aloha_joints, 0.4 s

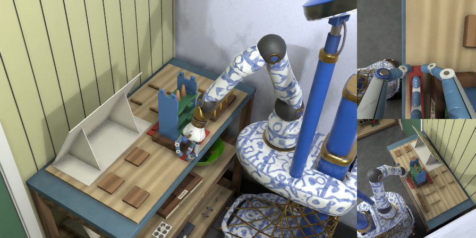R joints -70 20 -34 133 62 23 10, 349 287 36, 15 32 -94, 89 -45 -1, 23, tips 0 -20 146, 17 10 147, -17 9 146. Torso joints 500. Base. Camera -276 1302 1290, 41 -63 -67, -84 -55 0
[-1.230, 0.345, -0.602, 2.319, 1.076, 0.395, 0.180, 0.16, 0.000, -0.020, 0.146, 0.017, 0.010, 0.147, -0.017, 0.009, 0.146, 0.500, 0.000, 0.000, 0.000]

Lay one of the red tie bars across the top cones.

[-1.273, 0.413, -0.583, 2.223, 1.060, 0.412, 0.285, 0.19, 0.000, -0.019, 0.146, 0.016, 0.010, 0.147, -0.023, 0.011, 0.149, 0.499, 0.000, 0.000, 0.000]
